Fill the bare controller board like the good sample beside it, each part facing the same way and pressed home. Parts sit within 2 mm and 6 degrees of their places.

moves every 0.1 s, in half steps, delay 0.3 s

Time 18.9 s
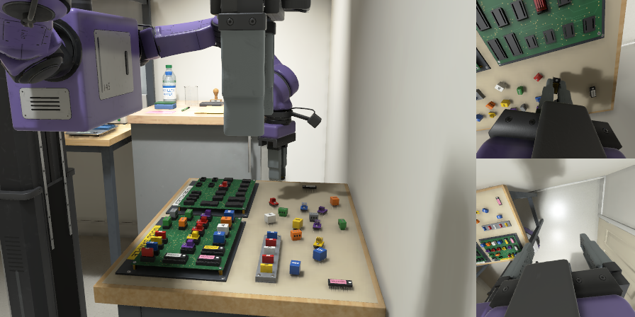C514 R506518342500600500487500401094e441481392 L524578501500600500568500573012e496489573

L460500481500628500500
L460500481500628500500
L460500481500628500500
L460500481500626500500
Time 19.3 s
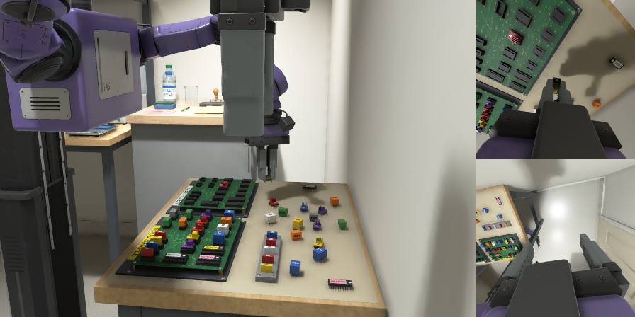C514 R506518342500600500487500401094e441481392 L518577499501600500598499518012e496488572

L460500481500626500500
L460500481500626500500e496486478
L460500481502626499500e495486476
L463500482502616499500
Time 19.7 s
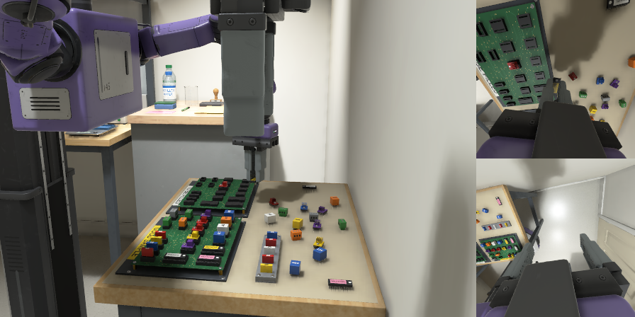C514 R506518342500600500487500401094e441481392 L511577495500600499579499439012e495487570

L465500484500604500500
L476506488500580500500
L484516491500558500500
L490532496500534500500
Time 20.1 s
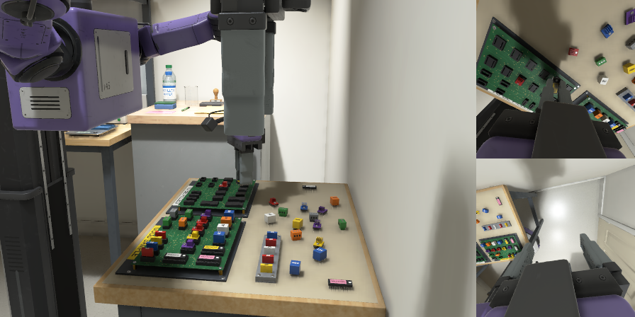C514 R506518342500600500487500401094e441481392 L504577492501600500520500402012e495485566

L495542498
L498534501
hold
hold
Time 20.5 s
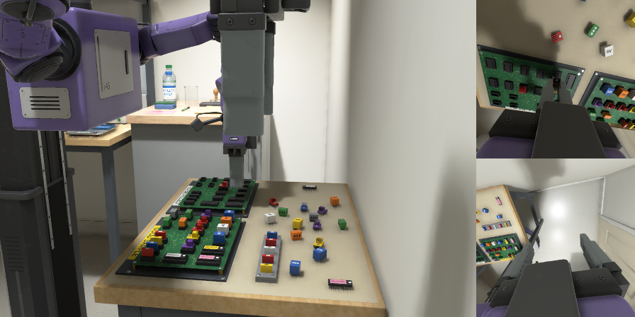C514 R506518342500600500487500401094e441481392 L501581490500600500487500401012e495487564

hold
hold
L502506499
L502510499
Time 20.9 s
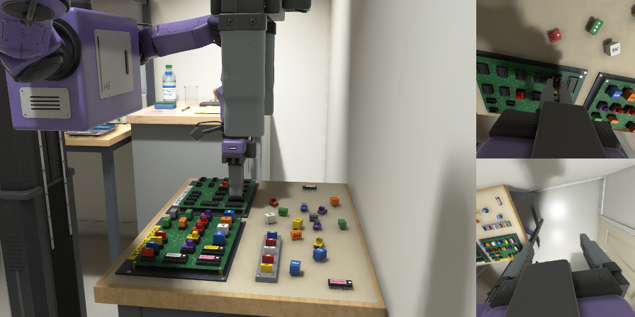C514 R506518342500600500487500401094e441481392 L501584490500600499486500401012e495488564

L501512497
hold
L500506500
L500508504500500500500
L499514503
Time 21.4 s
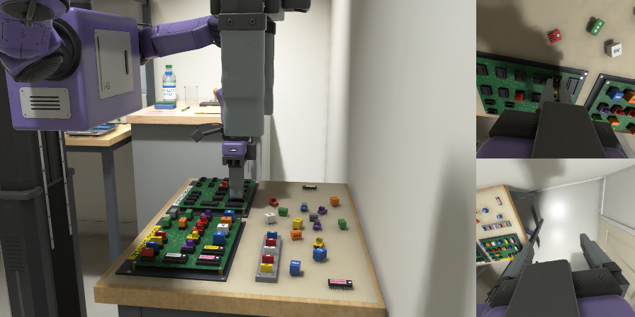C514 R506518342500600500487500401094e441481392 L501585490500600500486500401012e495489563

L500518500
L500524500
L500530500
L500532500
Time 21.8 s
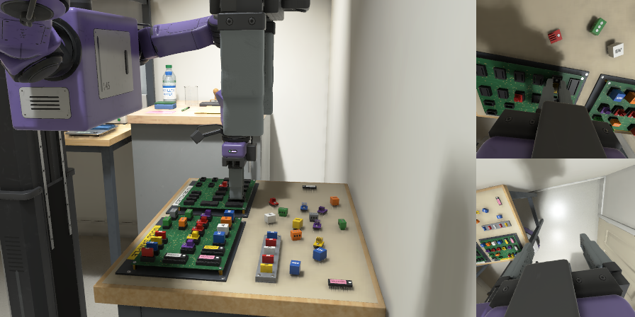C514 R506518342500600500487500401094e441481392 L501586490500600500486500401012e495490563

L500528500
L504502499
hold
hold
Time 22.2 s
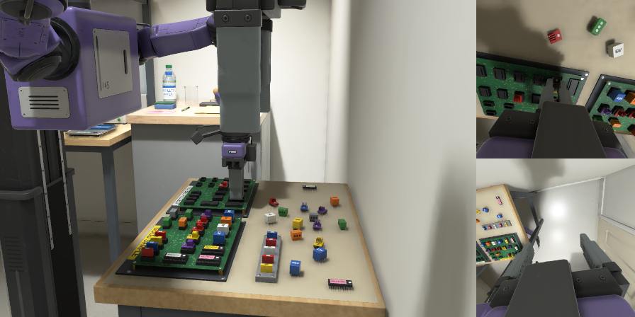C514 R506517343501600500487500401094e440481392 L501586490501600500486500401012e495490563

hold
hold
L504500499
L504496499
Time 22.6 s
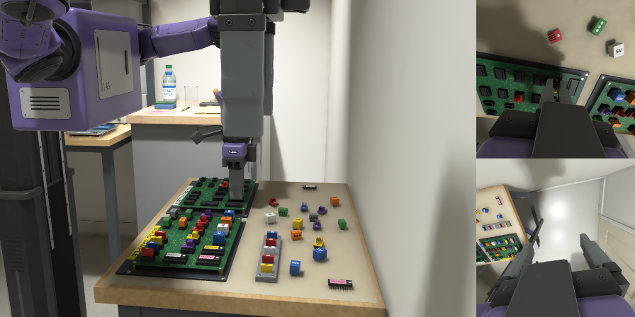C514 R506518342500600500487500401094e441481392 L501586490500600500486500401012e495490563

hold
hold
hold
L504496499500500500510
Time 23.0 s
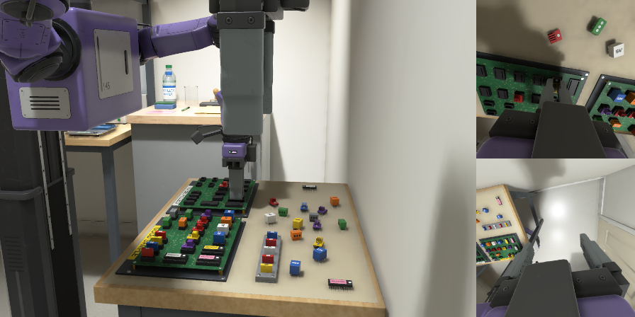C514 R506518343500600500487500401094e441481392 L501586490500600500486500401012e495490563

hold
hold
hold
L500488500
L500468500
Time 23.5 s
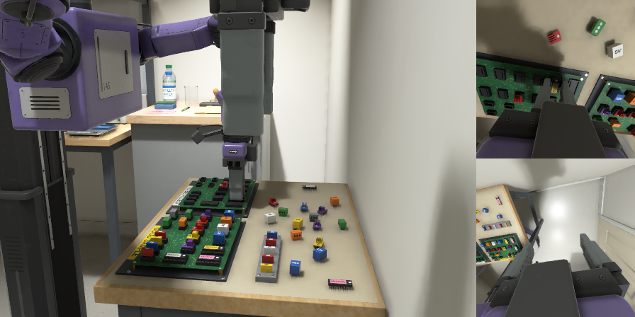C514 R506518342500600500487500401094e441481392 L502586490500600500486500401022e495490563

L507458506
L521464515
L547478531500498500506
L576490549
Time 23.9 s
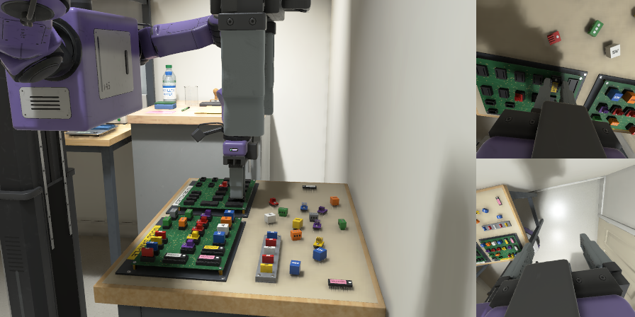C514 R506518342500600500487500401094e441481392 L502583490500600500486500401022e495487564

L602498567500496500500
L618502580
L627512585500496500500
L629522586500496500500
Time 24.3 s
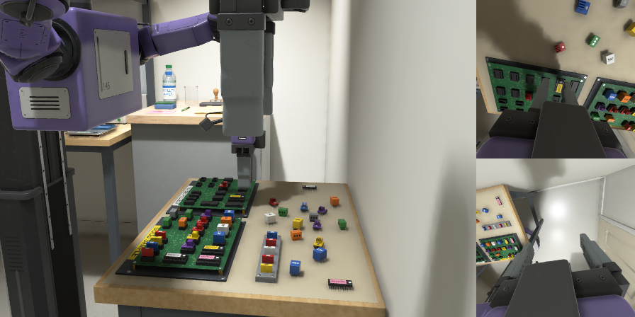C514 R506518342500600500487500401094e441481392 L510579495500600500487500401028e495486570

L624528584
L614522575500496500500
L594514562
L571510547
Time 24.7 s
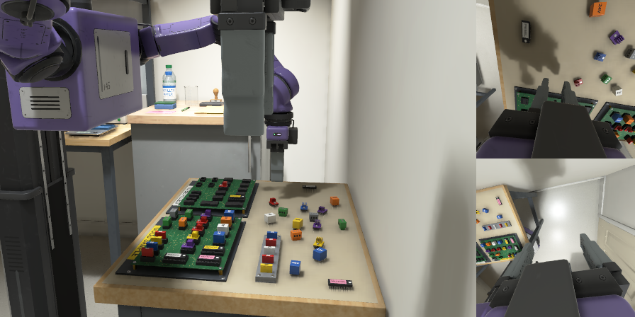C514 R506518343500600500487500401094e441481392 L531581509500600500489500401028e496491577

L544506530501498497500
L523504515
hold
hold
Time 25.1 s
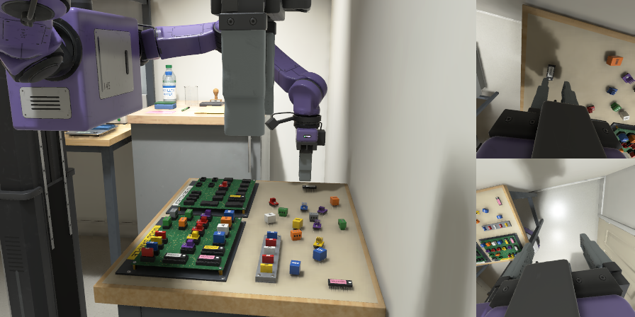C514 R506518342500600500487500401094e440481392 L546584520499600499490499400028e497495579

hold
L498514501
L496526501
L496534501
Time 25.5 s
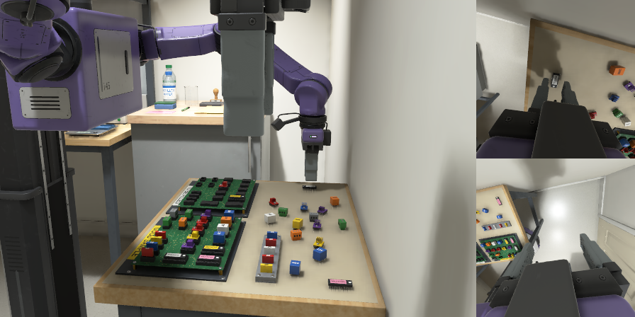C514 R506518342500600500487500401094e441481392 L548584521500600500491500400028e497495578

L498530501
L500522500
L500512500500500500471
hold
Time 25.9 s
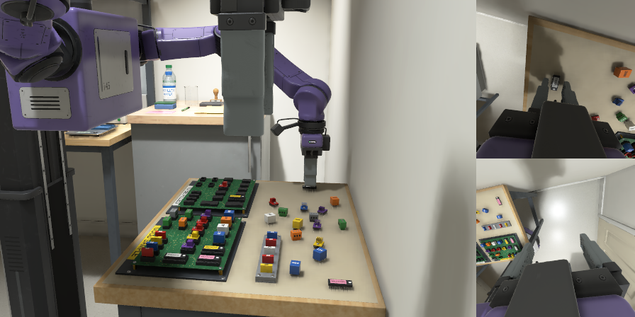C514 R506518342500600500487500401094e441481392 L548589521500600500491500400028e497498578

hold
hold
L500496500
L498472501
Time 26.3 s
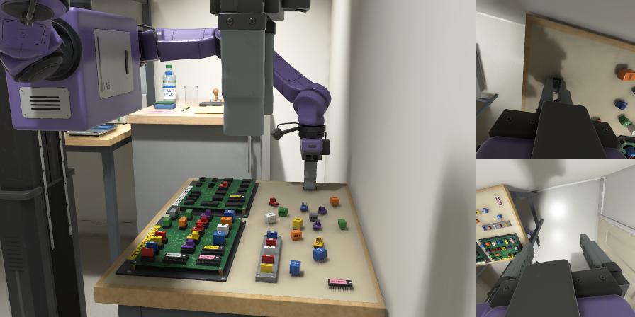C514 R506518342500600500487500401094e441481392 L548590521500600500491500400012e497499577

L497448499500498500500
L490444496500486500500
L478462487500468500500
L458482476500440500500
L440494464500414500500
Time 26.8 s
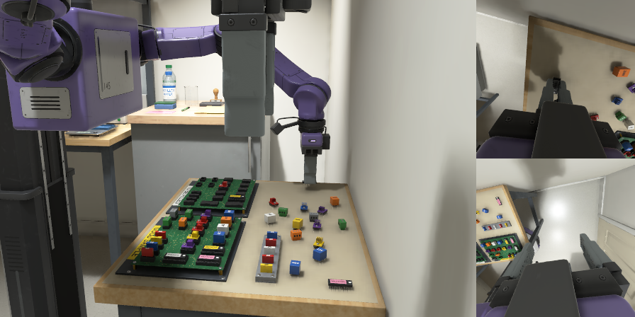C514 R506518342500600500487500401094e441481392 L547584521501600500493500400012e497495579

L424490455498392501500
L415484450498380501500e496470491
L412476447498374501500
L409474446498372501500
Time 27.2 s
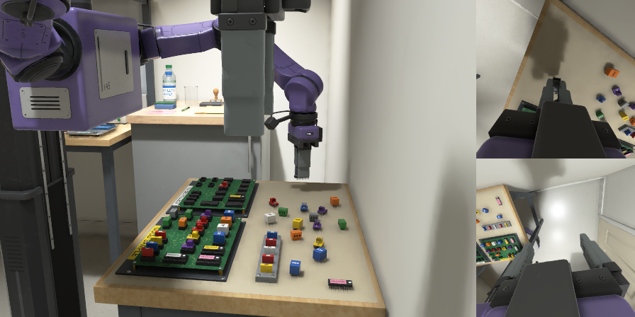C514 R506518342500600500487500401094e441481392 L539582516501600500535500406012e496491579

L409482446498370501500
L409492446498370501500
L412498447501370502500
L410500448501370502500
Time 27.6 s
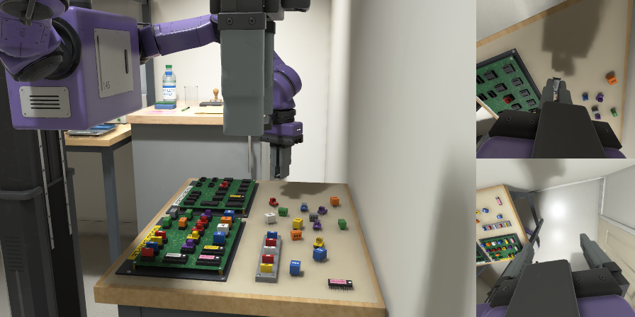C514 R506518342500600500487500401094e440480391 L524578506501600500589499454012e496486577

L409500446500372500500
L409500446498372501500
L412500447498372501500
L413500449498372501500
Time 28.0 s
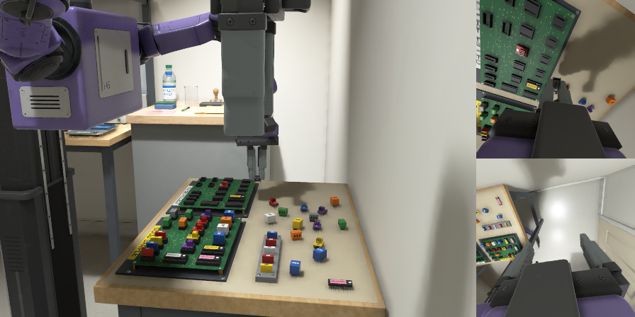C514 R506518342500600500487500401094e440480391 L511578498500600500598500518012e496486573

L418500451500380500500
L427502456500394500500
L443508465500418500500
L461518477498440501500
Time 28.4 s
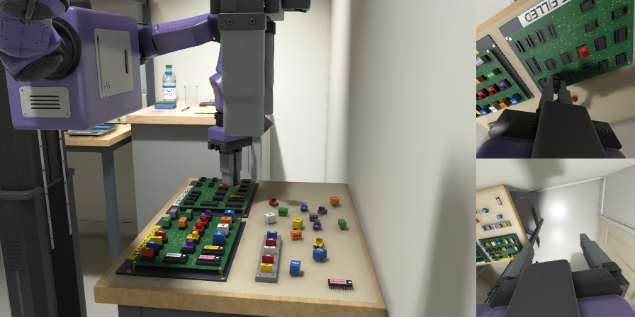C514 R506518342500600500487500401094e440480391 L494578488500600500553500585012e495487564

L478532487498466501500
L491540495
L497532499
L500518500
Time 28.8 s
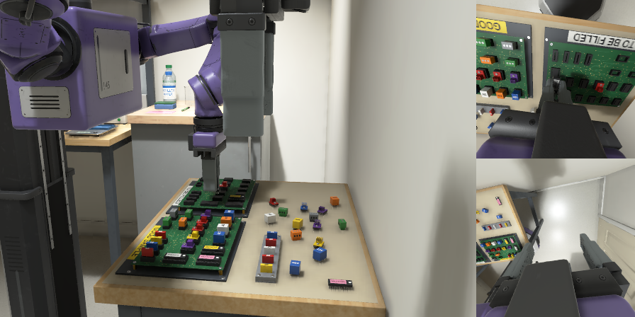C514 R506518342500600500487500401094e440480391 L486580483500600500516500599012e495490559

hold
hold
hold
L499500503
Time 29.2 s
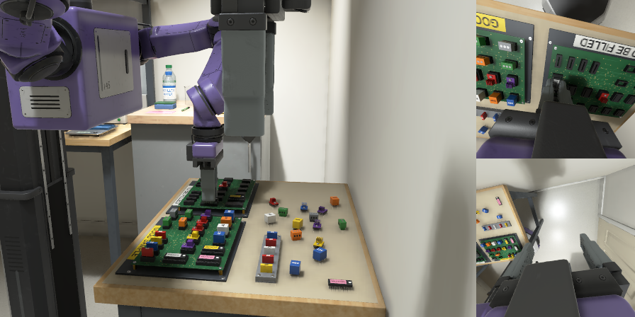C514 R506518342500600500487500401094e440480391 L486584483500600500514500599012e495492558

L497500503
L497502503
L499506503
L500508500
L499506498
L500504500
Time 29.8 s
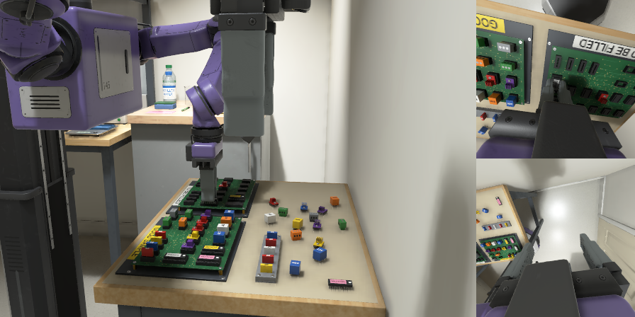C514 R506518342500600500487500401094e440480391 L486585483500600500514500599012e495492558

L500504504e499498498
L499512503e499500498
L501518502
L500526500
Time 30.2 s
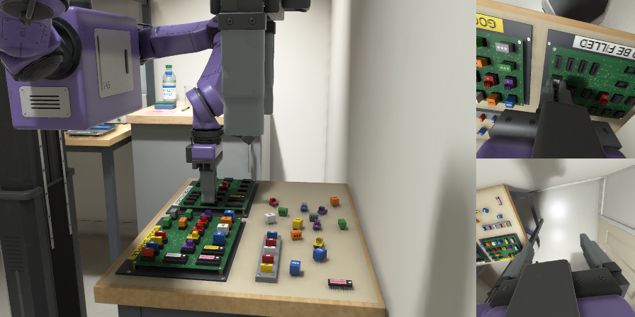C514 R506518343500600500487500401094e440480391 L486585483500600499514500599012e495493558

L500532500501500502500
hold
L500528500
L500514500
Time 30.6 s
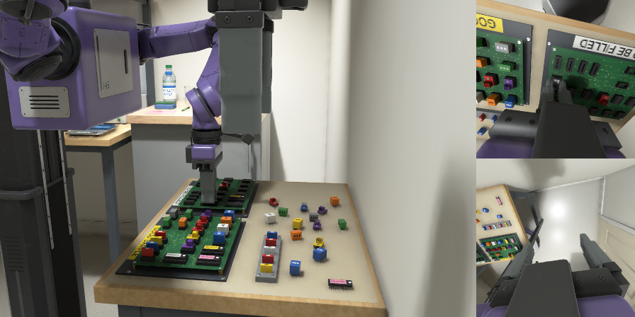C514 R506517343501600500487500401094e440480391 L486586483501600499514501599012e495492557

L500498500
L500496500
hold
hold
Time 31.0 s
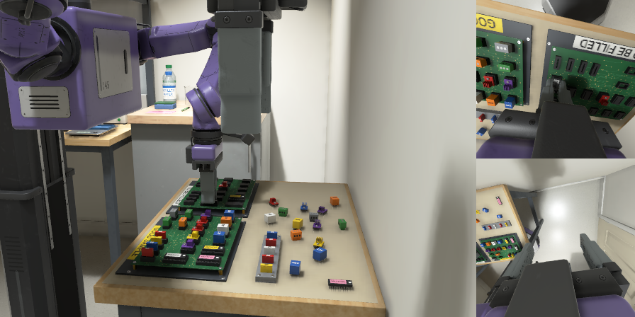C514 R506518343500600500487500401094e440481391 L486586483500600499514501599012e494492557

hold
hold
hold
L500496500500500500510
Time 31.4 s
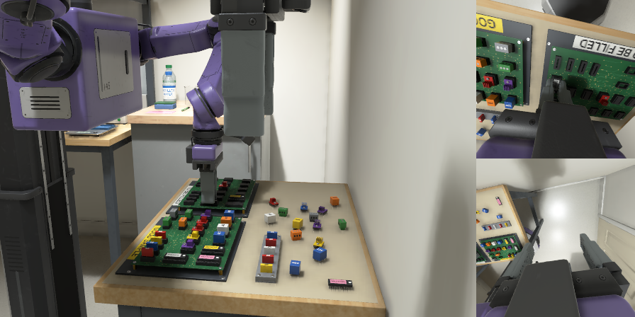C514 R506518342500600500487500401094e440481392 L486586483500600500514500599012e495492558

hold
hold
hold
L499490503
L499470503
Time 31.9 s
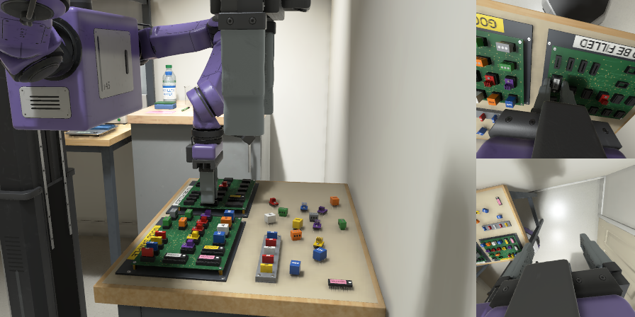C514 R506518342500600500487500401094e440480392 L486585483500600500514500599022e495492558

L508460503500506500500
L522464506500518500500
L548480511500538500500
L576492519500562500500
L605498525500582500500
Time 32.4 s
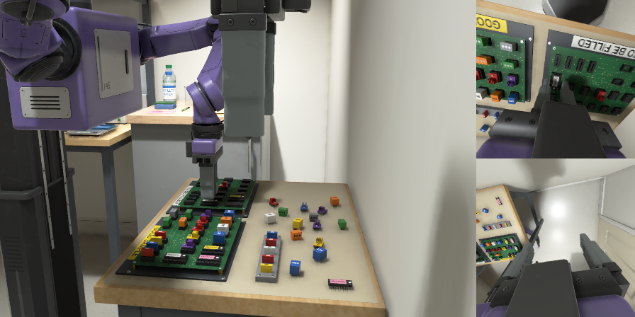C514 R506518342500600500487500401094e440481392 L486581483500600499514501599022e494490559

L621500529502596499500
L624500530502598499500
L615500530499594498500
L596510524499578498500
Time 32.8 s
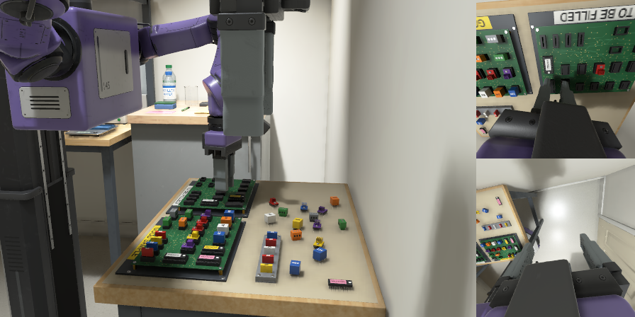C514 R506518342500600500487500401094e440481392 L499579487500600500549501587022e495489563

L572530519499560498500
L546538512500538500500
L522528506500520500500
hold
